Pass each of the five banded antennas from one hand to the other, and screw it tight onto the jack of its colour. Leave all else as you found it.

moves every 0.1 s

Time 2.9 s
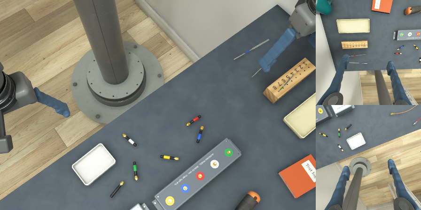C568 R429653301500600500410500456124e352609325 L571650343500600500410500456124e574606424

R500500500500500500460
R503502499500500500460
R508505497500501500460
R519512492500503500500
R530519487500505500500
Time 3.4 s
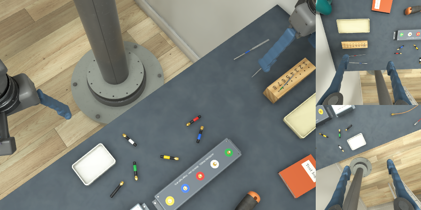C568 R431655301500600500410500457108e354610324 L571650343500600500410500456124e574606424

R542527482500507500460
R552533478500508500460
R558537476499509500460e559526490
R562540474499510500460e564528494
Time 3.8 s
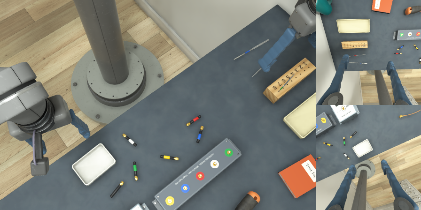C568 R445664294499600501407500464084e368615320 L571650343500600500410500456124e574606424

R563541474499510499500e567528498
R564541473499510499460e569525502
R561542475498510499500e568523506
R558543476498509499500
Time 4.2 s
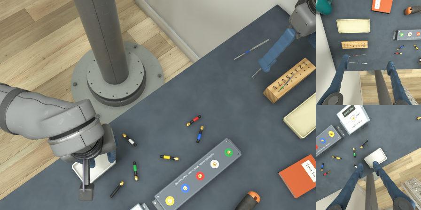C568 R464676286499600502403500474031e390623320 L571650343500600500410500456124e574606424

R550543479498509499500
R542540483498507499500
R530533487498505499500
R520524492498503499500
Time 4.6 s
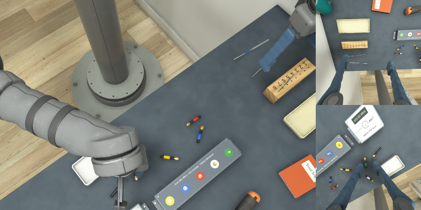C568 R477687281500600502402500482031e408628324 L571650343500600500410500456124e574606424

R511516495
hold
hold
hold
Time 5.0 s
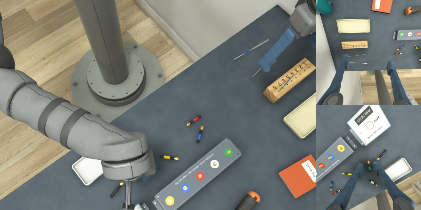C568 R481692280500600500401500484031e411629325 L571650343500600500410500456124e574606424

hold
hold
hold
R500510499500501500491
R500520499
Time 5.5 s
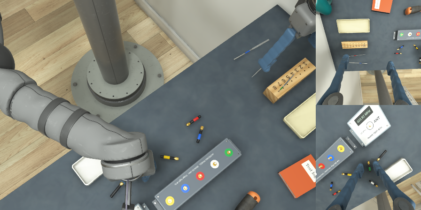C568 R481694279500600500401500484031e411629325 L571650343500600500410500456124e574606424

R500527500
R500526500
R500520501500500500487
R500515500
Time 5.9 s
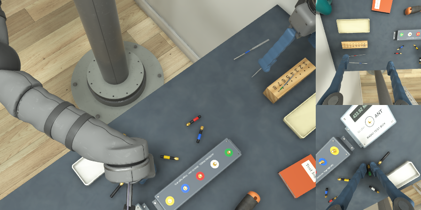C568 R481701279500600500401500485012e412632326 L571650343500600500410500456124e574606424

R500509500
R500506500
hold
hold
R499504500500500500494
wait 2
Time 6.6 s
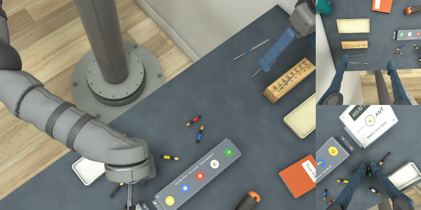C568 R481702279500600500401500484012e413633327 L571650343500600500410500456124e574606424

hold
hold
R500503500
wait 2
R500497500
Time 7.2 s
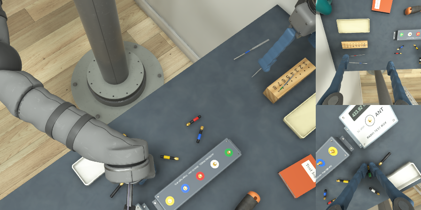C568 R481703279500600500401500484006e412633327 L571650343500600500410500456124e574606424

R500490500
R501487502501501500500
R503485504503504500500 L499500500500500500460
R506485508507508501500 L494501497498501500460
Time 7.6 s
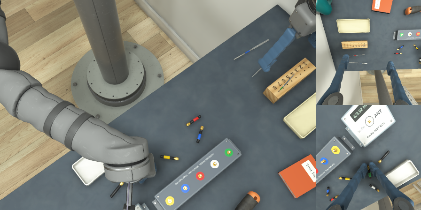C568 R481699280500600502401500486006e412632326 L571650343500600500410500456124e574606424

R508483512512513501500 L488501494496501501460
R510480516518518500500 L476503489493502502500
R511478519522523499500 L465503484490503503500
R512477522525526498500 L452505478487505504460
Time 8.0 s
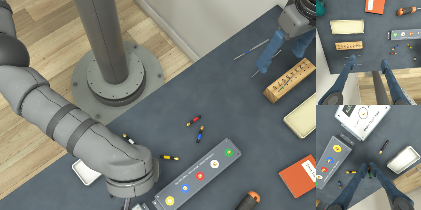C568 R484693285502598520400501506006e419627327 L563651339498600493409495458084e574608424

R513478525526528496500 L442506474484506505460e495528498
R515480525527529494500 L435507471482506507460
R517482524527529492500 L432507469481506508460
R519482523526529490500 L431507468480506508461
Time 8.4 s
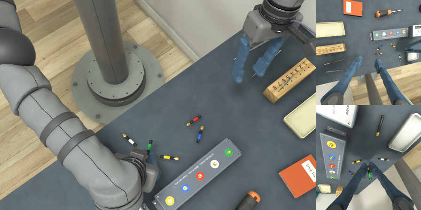C568 R489687292518588543407501536007e423624327 L544653330491596475408483466037e572616423

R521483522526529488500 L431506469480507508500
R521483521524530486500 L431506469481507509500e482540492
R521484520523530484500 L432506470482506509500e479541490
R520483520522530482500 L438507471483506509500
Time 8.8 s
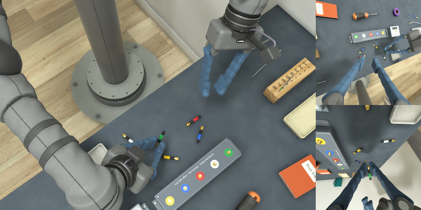C568 R496682299545572553423501564007e413631326 L523655321481589458408469477024e567627420

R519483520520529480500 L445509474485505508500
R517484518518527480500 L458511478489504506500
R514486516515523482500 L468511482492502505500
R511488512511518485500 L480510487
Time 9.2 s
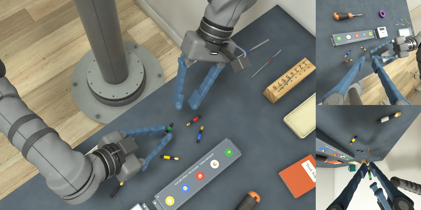C568 R501677305571551548444500583007e396646330 L510658314473582449409461485024e561637417

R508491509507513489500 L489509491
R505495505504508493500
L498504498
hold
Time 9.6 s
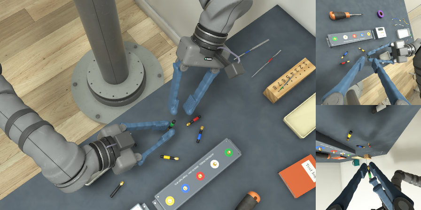C568 R503676306579543544451500587007e390653334 L508660312473581448410460485024e559639416

hold
hold
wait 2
L498502497501501496500
L496504495503501493500
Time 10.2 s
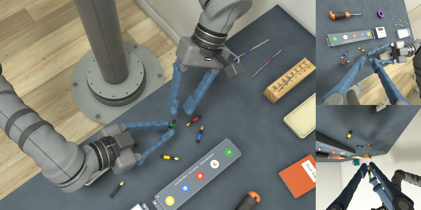C568 R503676306579543544452500588007e390653335 L508661312473581448409460485024e558639416

L493509490505502489500
L492513487506502487500
L491519486505501490500
L493521486504500493500
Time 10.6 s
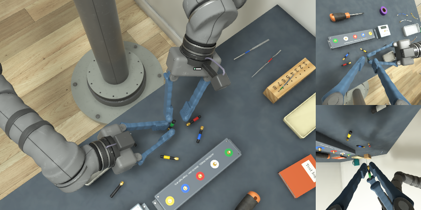C568 R503676306579543544452500588007e390653335 L505664309482586453405472486024e554636409

L495518490502500497500
L497513493
L498507496
hold
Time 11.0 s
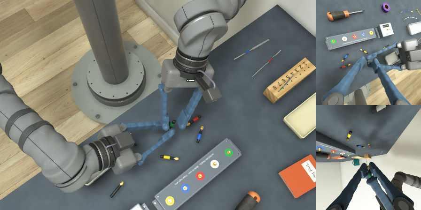C568 R503676306579543544452500587007e390653335 L504669306484588455404475485024e551637406

hold
L500501500500500500476
hold
hold
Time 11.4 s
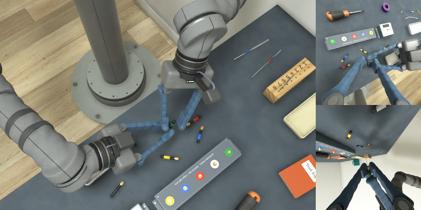C568 R503676306579543544452500588007e390653335 L504669306484588455404475485020e551637406

hold
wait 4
R500500500500500500515
hold
hold
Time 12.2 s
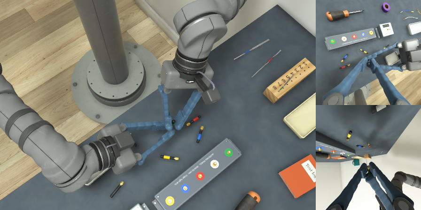C568 R503676306579543544452500588007e390653335 L504669306484588455404475485006e551637406

hold
hold
hold
R497499498
R492497496
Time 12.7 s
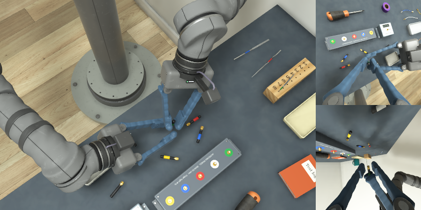C568 R503676306579543544452500588022e390653335 L504669306484588455404475485006e551637406

R485496492499498501500 L502498500
R479494489497495504500 L505495499500499499500
R475495488494489508500 L514493497501497498500
R474495488491484512500 L525492494502494496500
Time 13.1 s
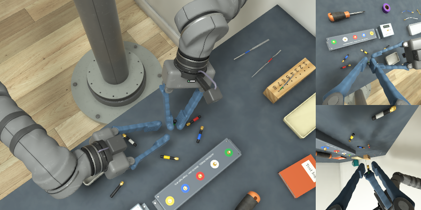C568 R497674303576546546448501585022e389650332 L505668306485588455404475484006e551636406

R476495490487478516500 L539496490504492495500
R481495492484473519500 L553501485505489493500
R484494494481470520500 L563508482507487491500
R486494494478469520500 L567513479507485490500
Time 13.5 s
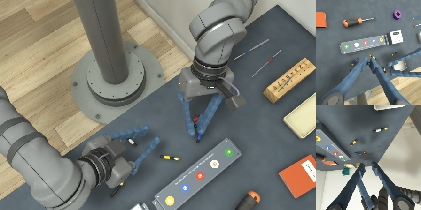C568 R491673301554565554428502569022e398636325 L519668302495591458405482474006e552631404

R487493494475469519500 L565520481507485490500
R488493493474469517500 L557527483507485491500
R489492493473468515500 L545531487506487492500
R489492493472468512500 L532533491505490494500
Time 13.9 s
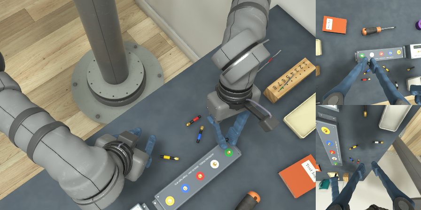C568 R487671299523585547409502542022e409624323 L538675296509594466409493458006e548628399

R490492492471468509500 L519530495503494495500
R491491493471469507500 L510524497
R491492492472470505500 L504516499
R492492493474473503500e490506499
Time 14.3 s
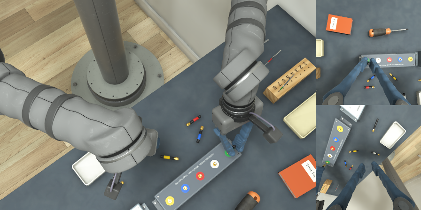C568 R484669297505597526401502513022e410620322 L542683295514594469411498454006e545629397

R494494494478477501500
R496495496484483500500
R498496497490489500500
R499498499495494500500
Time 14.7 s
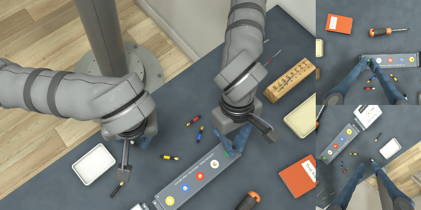C568 R482667295500600503401501488022e407623322 L543684295515594469412498453006e545630397

hold
R500500500499499500500
R500500500
hold
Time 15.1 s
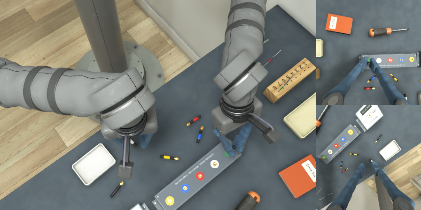C568 R482667295500600500401500485022e406623322 L543684295515594469412498453006e545630397

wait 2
L500501500
L500503500
L500505500
L500506500499500501500
L500506500
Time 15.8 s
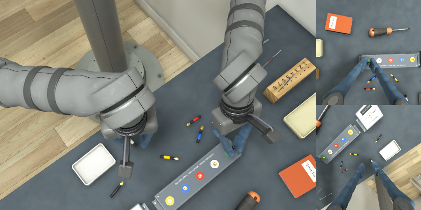C568 R482667295500600500401500485022e406623322 L543685295514594469412498453006e545630397

L500506500
L500505500
hold
L500502500
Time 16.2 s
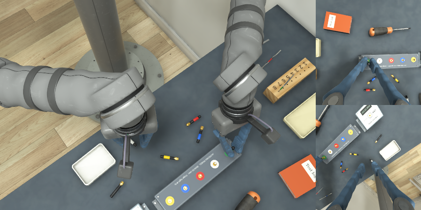C568 R482667295500600500401500485022e406623322 L543687295514594468412497453006e545631398

hold
hold
L499501499500508500500
L499501499500516500500
L499501499500526500500
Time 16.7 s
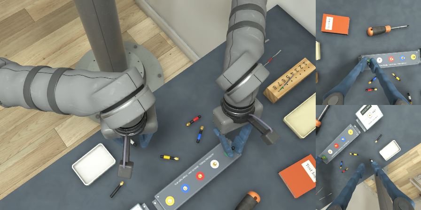C568 R482667295500600500401500485022e406623322 L543687295511594467408497462006e546631399

L499501499500532500500
L498501499500536499500
L498501500500537499500
L498501500500538499500
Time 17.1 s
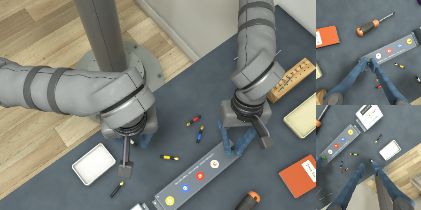C568 R482667295500600500401500485022e406623322 L542687295500594466400498493006e548631400

L498502500500538500500
L498502500500538500500
L498502500500538500500
L498502500500539499500
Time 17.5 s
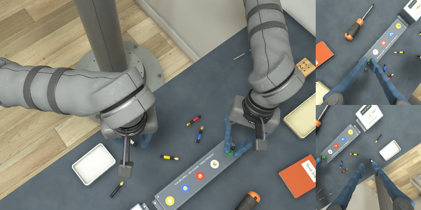C568 R482667295500600500401500485022e406623322 L542687295486594469406497533006e546630399

L498502500499538499500
L499502501499535499500
L499502501500530500510
L499502501500521500508
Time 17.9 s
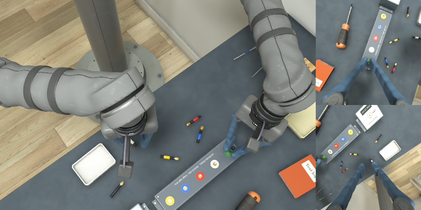C568 R482667295500600500401500485022e406623322 L542687295475594475425497566006e541625393

hold
hold
hold
L500499499
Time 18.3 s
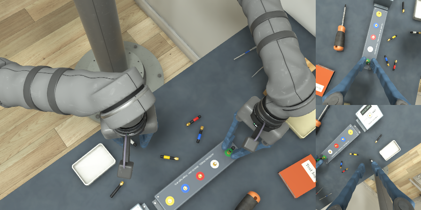C568 R482667295500600500401500485022e406623322 L541687295473594478432497573014e539623391

hold
hold
hold
L501502500502490496500
L501504500505480492500
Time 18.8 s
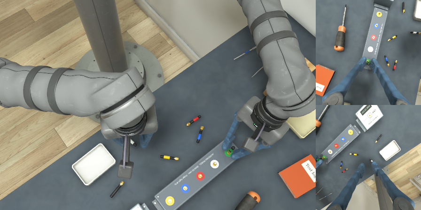C568 R482667295500600500401500485022e406623322 L542687295474594478431498572014e539623390

L501505501509468490500
L501503501512460490500
L502502501514455491500
L502500501514453493500
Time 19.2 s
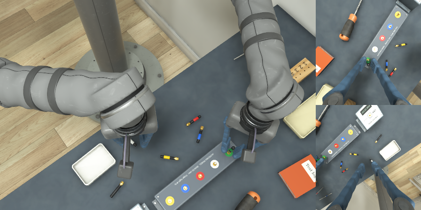C568 R482667295500600500401500485022e406623322 L542689295491598483409499541014e537623390

L501500501511456495500
L501500502507460497500
L501500501503460499500
L501500501501457501500
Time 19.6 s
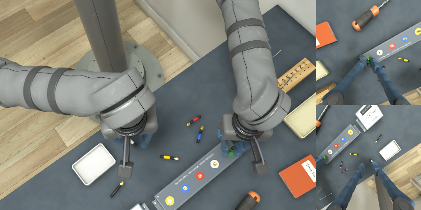C568 R482667295500600500401500485022e406623322 L542689296501600491400501497014e528618384

L500500500500449503500
L499500500499442505500
L500500500498436506500
L500500500498433506500e503499501
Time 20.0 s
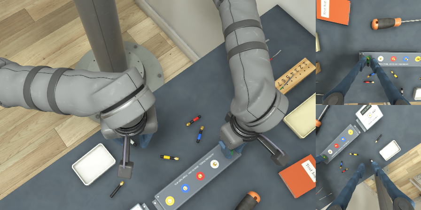C568 R482667295500600500401500485022e406623322 L542688296502600492418497443014e527618384

L501500500498432506500
L500500500498432506500
L500499500498432506500
L500500500498433506500
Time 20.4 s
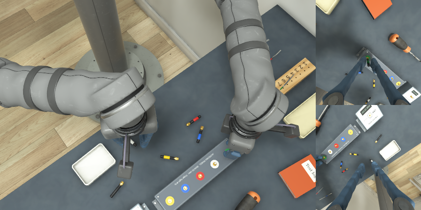C568 R482667295500600500401500485022e406623322 L542688296503600491477492403014e528618384

L500500500498433506500
L499500500498434506500
L500500500499438506500
L500500500499446505486
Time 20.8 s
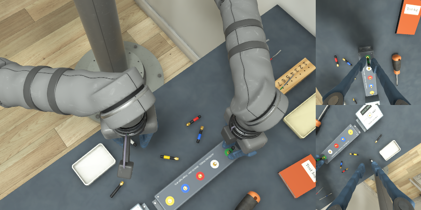C568 R482667295500600500401500485022e406623322 L542688296503600491545491411014e528619384

L500500500499463503500
L500500500499479502500
hold
hold
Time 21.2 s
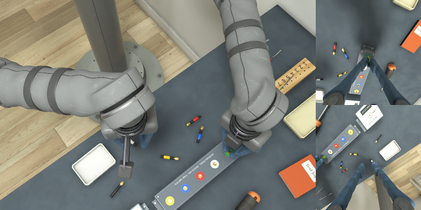C568 R482667295500600500401500485022e406623322 L542688296502600491571492430007e528619384

hold
L500500500500503500500
L500500500501516498500
L500500500501531497500
